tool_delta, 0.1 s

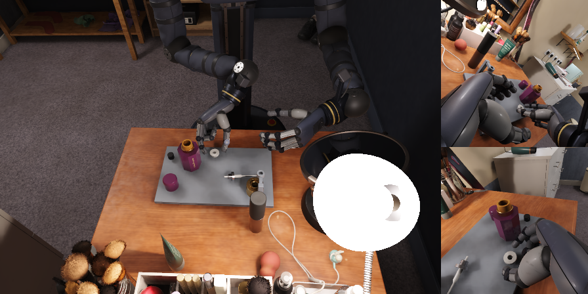R -53 640 509, 5 73 -69, -100 0 -8, 23, tips 15 20 124, 15 73 126, 6 44 74, -10 40 66, -21 39 59. L 93 564 519, -92 22 31, 32 0 95, 68, tips 15 -6 125, 21 -88 125, 4 -88 125, -12 -89 122, -27 -89 109. Camera 674, -4 78 62, 100 5 0

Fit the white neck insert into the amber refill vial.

R497500507500500500491t501508499i501492498m500500498r500501498l500500498 L500500500500500500499t500500500i500500501m500500500r500500500l500499500
